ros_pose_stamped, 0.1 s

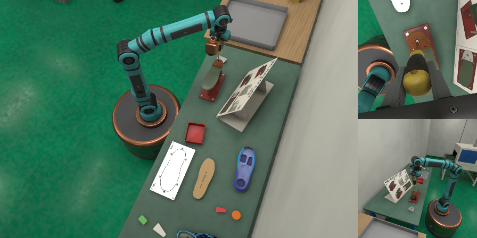R 535 253 321, 0 -2 -100, 98 -19 0, 31. Base. Camera 750 -811 1588, -21 38 -90, 95 31 -9
pose: {position: {x: 0.5353, y: 0.2529, z: 0.3213}, orientation: {x: 0.770, y: 0.638, z: -0.006, w: 0.005}}
gripper: {position: 0.0312}
base: {forward: 0.0000, left: 0.0000, turn_left: 0.000}

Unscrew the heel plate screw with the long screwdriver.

pose: {position: {x: 0.5364, y: 0.2526, z: 0.3191}, orientation: {x: 0.667, y: 0.745, z: -0.006, w: 0.006}}
gripper: {position: 0.0216}
